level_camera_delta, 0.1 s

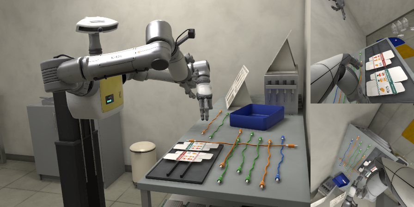R 122 128 1152, 43 5 90, 8 99 -9, 62, tips 15 28 134, 25 64 135, 5 150 123, -11 65 131. L 198 393 1528, 1 100 -1, 1 1 100, 104, tips 9 10 133, 26 -113 135, 7 -113 135, -11 -44 71. Base. Camera 563, -1 21 98, 100 7 0

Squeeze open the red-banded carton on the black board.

R500500499500500500501t500500500i500500500m500500500r500500500 L470506461500512500499t500499500i500500500m500501500r500500500 B500500500
